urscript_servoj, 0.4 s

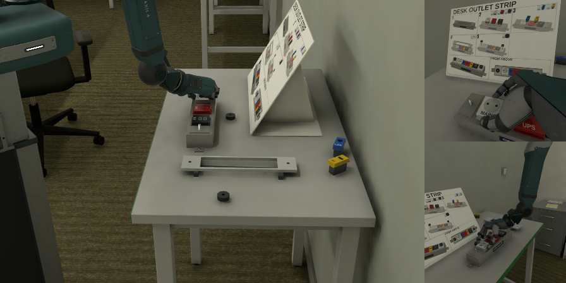R joints -92 77 95 -47 58, 1 612 905, -53 46 -72, 65 76 0, 26, tips 15 19 124, 16 75 125, 7 45 64. Torso joints 865. Base. Camera 1156 -211 1536, -71 52 -48, 60 80 -2
servoj([-1.6067, 1.3381, 1.6635, -0.8210, 1.0189])
rq_move(186)
set_thumb([0.015, 0.019, 0.124])
set_index([0.016, 0.075, 0.125])
set_middle([0.007, 0.045, 0.064])
set_torso([0.865])
set_base([0.000, 0.000, 0.0000])

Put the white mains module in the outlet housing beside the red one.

rq_move(167)
set_thumb([0.015, 0.013, 0.124])
set_index([0.015, 0.080, 0.125])
set_middle([0.007, 0.045, 0.065])
set_base([0.000, 0.000, -0.0002])
